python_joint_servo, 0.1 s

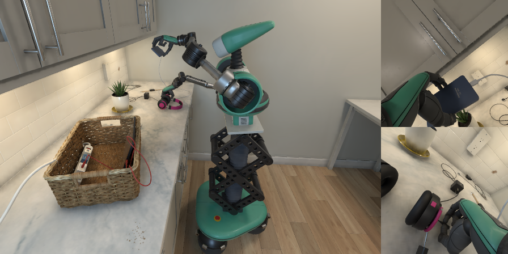R joints 4 51 7 120 36 -76 30, 481 -370 910, 6 -1 -100, 98 -18 6, 0, tips 18 36 106, 19 54 108, 7 45 62, -10 42 56, -22 42 51. L joints 131 -21 -87 66 43 -88 84, 497 -260 1296, 69 -1 -73, -72 4 -69, 65, tips 14 -5 124, 24 -85 125, 6 -85 125, -10 -43 56, -22 -42 51. Torso joints 258. Base. Camera 211 1142 1494, 5 -88 -47, -100 -6 1
right.servo_j([0.067, 0.896, 0.119, 2.102, 0.634, -1.323, 0.517])
right.gripper.move(0.000)
right.move_thumb(0.018, 0.036, 0.106)
right.move_index(0.019, 0.054, 0.108)
right.move_middle(0.007, 0.045, 0.062)
right.move_ring(-0.010, 0.042, 0.056)
right.move_little(-0.022, 0.042, 0.051)
left.servo_j([2.279, -0.371, -1.513, 1.144, 0.744, -1.533, 1.465])
left.gripper.move(0.065)
left.move_thumb(0.014, -0.005, 0.124)
left.move_index(0.024, -0.085, 0.125)
left.move_middle(0.006, -0.085, 0.125)
left.move_ring(-0.010, -0.043, 0.056)
left.move_little(-0.022, -0.042, 0.051)
torso.move(0.258)
base.move(0.000, 0.000, 0.000)

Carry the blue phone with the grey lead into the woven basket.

right.servo_j([0.069, 0.892, 0.117, 2.106, 0.615, -1.336, 0.541])
right.move_thumb(0.018, 0.041, 0.104)
right.move_index(0.020, 0.048, 0.105)
right.move_little(-0.021, 0.042, 0.050)
left.servo_j([2.280, -0.370, -1.512, 1.145, 0.744, -1.534, 1.465])
left.gripper.move(0.051)
left.move_thumb(0.017, -0.032, 0.122)
left.move_index(0.023, -0.072, 0.124)
left.move_middle(0.006, -0.074, 0.124)
left.move_ring(-0.010, -0.044, 0.056)
left.move_little(-0.021, -0.042, 0.051)
